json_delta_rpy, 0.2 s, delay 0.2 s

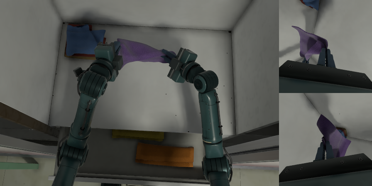R 646 -70 1003, 64 59 -49, -75 34 -57, 6. L 617 98 1110, 81 -21 -55, 58 11 81, 4. Base. Camera 237 15 1916, 27 0 -96, 5 -100 1

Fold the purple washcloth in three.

{"right": {"position": {"x": 0.6, "y": -6.4, "z": 9.0}, "rotation": {"roll": -4.8, "pitch": -1.1, "yaw": -0.4}, "grip": 0.07}, "left": {"position": {"x": 5.3, "y": 2.1, "z": -7.3}, "rotation": {"roll": -0.4, "pitch": 1.0, "yaw": -2.6}, "grip": 0.02}}
